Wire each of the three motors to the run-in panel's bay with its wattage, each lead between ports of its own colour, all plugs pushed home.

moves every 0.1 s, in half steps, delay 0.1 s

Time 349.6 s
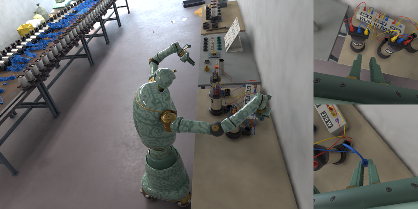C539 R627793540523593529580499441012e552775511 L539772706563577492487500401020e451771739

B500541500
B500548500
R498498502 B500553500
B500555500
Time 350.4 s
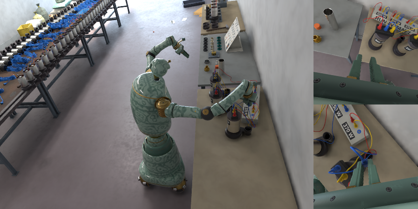C539 R618793580523593529580499441012e543775550 L530772745564577491487500401020e442771778

B500529500
B500518500
R499500496502500500500 B500507500
hold
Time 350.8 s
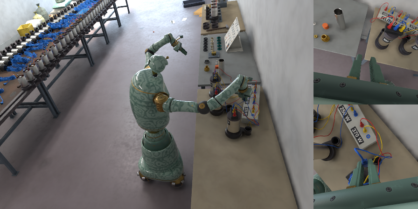C539 R615792594523593529580499441012e540775563 L527772759564577491487500401020e440771791

hold
hold
hold
hold
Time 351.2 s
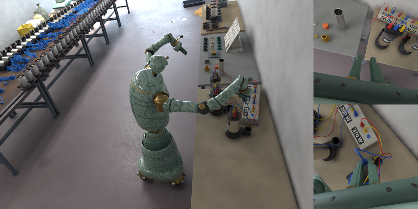C539 R615793593522593530580500440012e540775563 L527772758564577491487500401020e440771791

hold
hold
hold
R505506507502508498500
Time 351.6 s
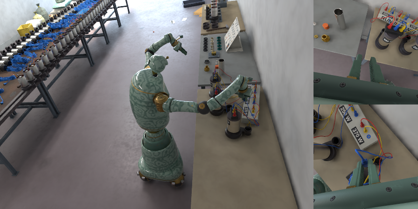C539 R615793593522593529580500441012e540775563 L527772758564577491487500401020e440771792

R512516512505520497500
R517524519507530493500
R522530524508536491500
R527536527510544488500
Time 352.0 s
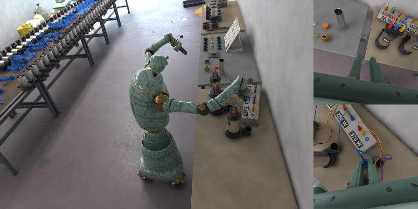C539 R617796596528591529572500431012e540779562 L527772758564577491487500401020e440771792

R531540532511550486500
R531542532509550485500
R531544532507552485500
R529544530505552485500
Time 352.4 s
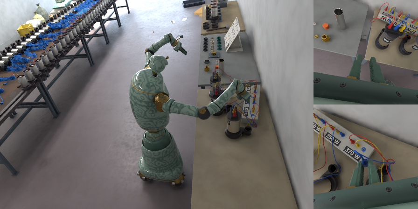C539 R624805602546586522543500410012e539786561 L527772758564577491487500401020e440771792

R529544530503550482500
R529546528503550482500
R530546526501552482500
R530546524499552484500
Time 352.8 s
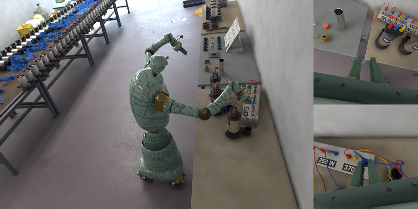C539 R631815609560580504506500400012e541792566 L527772758564577491487500401020e440771792

R528548524497550485500
R525554517496540487500
R523560508498528489500
R518560499499516494500
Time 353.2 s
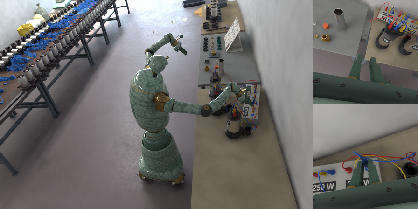C539 R637826614566573480471500404012e544796580 L527772758564577491487500401020e440771792

R515558495
R514548492
R509540494
R505522495
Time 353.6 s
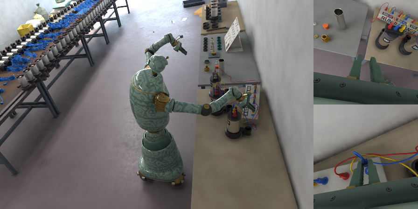C539 R641838613566571475464501407012e544800586 L527772758564577491487500401020e440771792

hold
R498498500
hold
hold
R489508504
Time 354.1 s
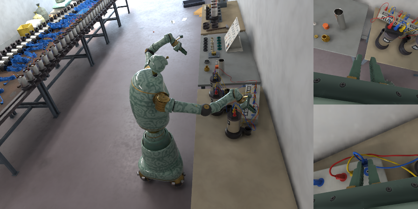C539 R642841613566571475465501406012e544801587 L527772758564577491487500401020e440771792

R480516510
R484518509e497506493
R493514503
R498512500
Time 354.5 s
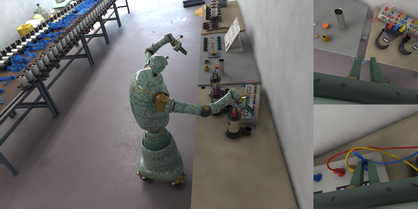C539 R639845615566571475465501407012e543803586 L527772758564577491487500401020e439771792

R498514500
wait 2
R498502498500500502500
hold
R498504498
R498508498
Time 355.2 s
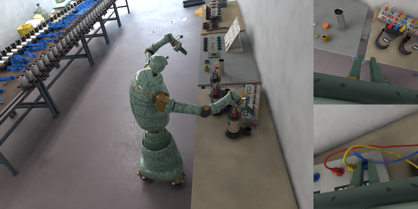C539 R639846615567570475465501406012e543804586 L527772758564577491487500401020e439771792

R500516498499500504500
R500522498
R500522498501500504500
R501526496
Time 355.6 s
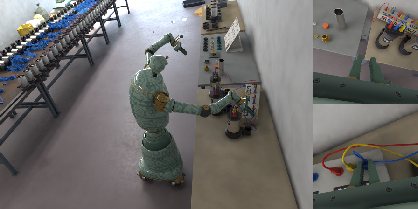C539 R639848615566571475465500406012e543804587 L527772758564577491487500401020e439771792

R503526496501500506500
hold
hold
R501512496502500502500
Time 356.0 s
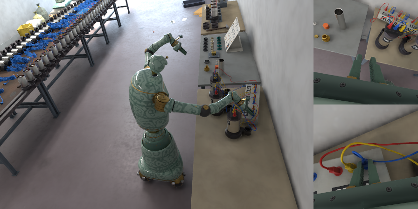C539 R639849615566571475465500406012e543804588 L526772758564577491487500401020e439771792

R498506498500500500500
R496502497
R496498499500500498500
hold
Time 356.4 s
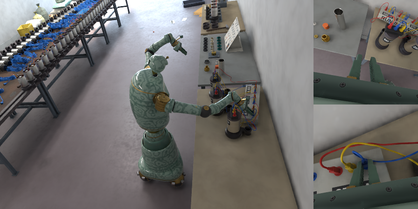C539 R639849615566571475465500406012e543805587 L527772758563577491487500401020e439771792

hold
R496498499500502500510
R496498499498502500508
R498496500
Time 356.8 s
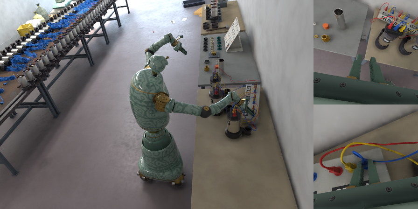C539 R639849615566570475464500407022e543805586 L527772758564577491487500401020e440771792

R500498500
R498498500502500502500
R487494506504498509500
R476486510507500518500
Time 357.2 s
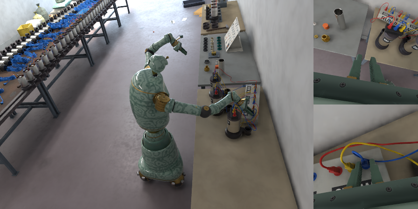C539 R639848615566571475464500407020e543805587 L527772758564577491487500401020e439771792

R468472510510500524500
R463456513511500528500
R463436511511500528500
R468418510510500524500e512452502
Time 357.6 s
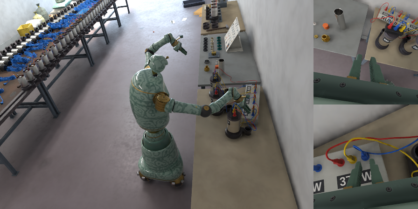C539 R632843617554582480465500406020e544802586 L527772758564577491487500401020e439771792

R481408494501500506500
R496410479494502487500
R507428473489502473500
R511448472488500467540
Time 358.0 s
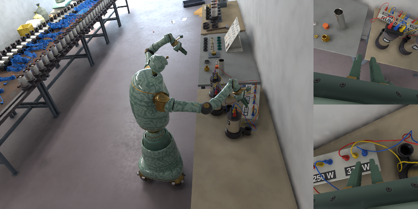C539 R628823615552583481464501407020e545793581 L527772758564577491487500401020e439771792

R511466476489500472500
R507478483492500480500
R503488493
hold
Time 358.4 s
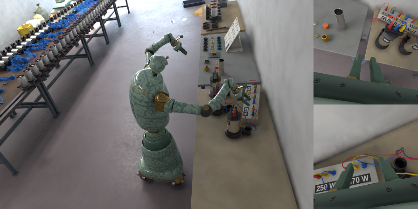C539 R630816611565571475465500407060e543794576 L527772758564577491487500401020e439771792

R500498500
hold
R498496500
R496476501
R492450500
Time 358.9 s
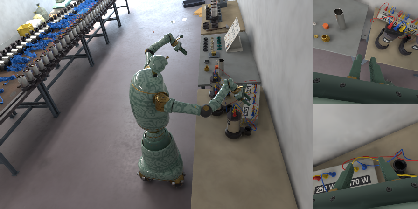C539 R630815611566571475465500407060e544793576 L527772758564577491487500401020e439771792

R483420503
R471400505e503458496
R450396509e501452492
R429398511e498454487
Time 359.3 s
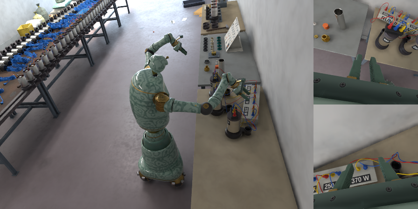C539 R627800612566571475465500406060e544788576 L527772758564577491487500401020e439771792

R421408512e497452485
R425426510e495454485
R441446509
R458462506
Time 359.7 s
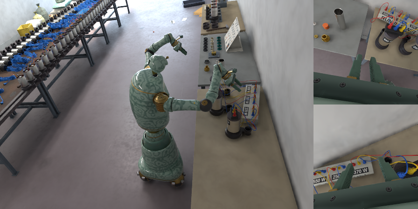C539 R610780615567570475465500406060e543775572 L527772758564577491487500401020e439771792

R477480502e495472493
Re497486495
hold
hold
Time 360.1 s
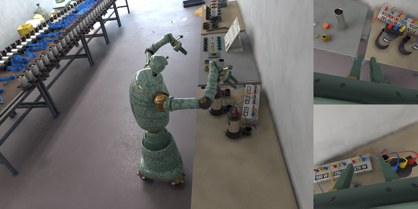C539 R606776615566571475465500406060e543772571 L527772758564577491487500401020e439771792

hold
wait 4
R498500500500500498500
hold
hold
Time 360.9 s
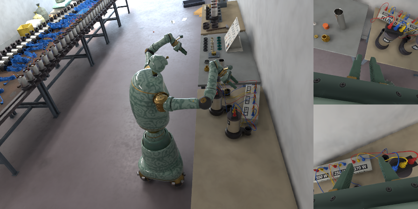C539 R606776615567570475465500406060e543772571 L527772758564577491487500401020e439771792

hold
hold
hold
hold
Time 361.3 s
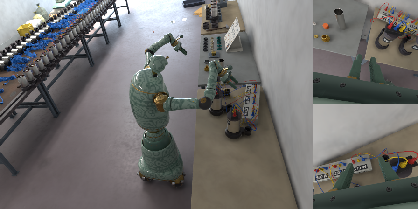C539 R606776615567570475465500406060e543772571 L527772758564577491487500401020e439771792

done
